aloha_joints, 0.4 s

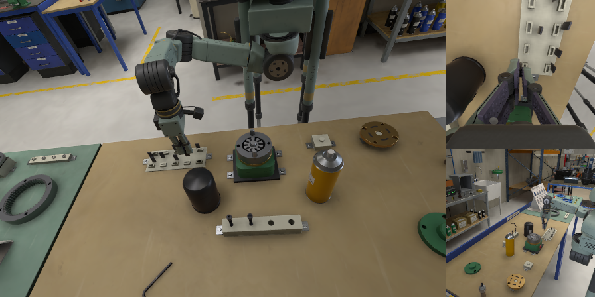R joints 84 105 -73 101 -72 103 -85, 631 -247 99, 0 -1 -100, -96 -29 0, 3. Torso joints 554. Base. Camera 1030 45 600, -61 -26 -75, -22 96 -15
[1.474, 1.831, -1.279, 1.771, -1.260, 1.793, -1.491, 0.03, 0.554, 0.000, 0.000, 0.000]

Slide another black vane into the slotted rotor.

[1.434, 1.922, -1.166, 1.868, -1.103, 1.835, -1.765, 0.00, 0.554, 0.000, 0.000, 0.000]
